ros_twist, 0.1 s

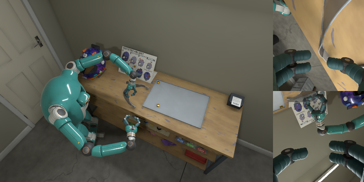R 564 -196 1062, 2 100 -2, -92 3 39, 34, tips 0 -26 130, 12 25 130, -12 25 131. L 531 107 910, -20 -33 -92, 83 44 -34, 24, tips 0 22 128, 12 -20 129, -12 -19 129. Base. Camera 648 -849 2211, -3 62 -79, 100 -1 -5

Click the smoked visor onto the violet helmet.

right_twist: {linear: {x: 0.000, y: 0.000, z: 0.000}, angular: {x: 0.00, y: 0.00, z: 0.00}}
right_gripper: {position: 0.034}
right_thumb: {thumb_x: 0.000, thumb_y: 0.000, thumb_z: 0.000}
right_index: {index_x: 0.000, index_y: 0.000, index_z: 0.000}
right_middle: {middle_x: 0.000, middle_y: 0.000, middle_z: 0.000}
left_twist: {linear: {x: 0.000, y: 0.000, z: 0.000}, angular: {x: 0.00, y: 0.00, z: 0.00}}
left_gripper: {position: 0.030}
left_thumb: {thumb_x: 0.000, thumb_y: 0.000, thumb_z: 0.000}
left_index: {index_x: 0.000, index_y: 0.000, index_z: 0.000}
left_middle: {middle_x: 0.000, middle_y: 0.000, middle_z: 0.000}
cmd_vel: {linear: {x: 0.000, y: 0.000}, angular: {z: 0.00}}
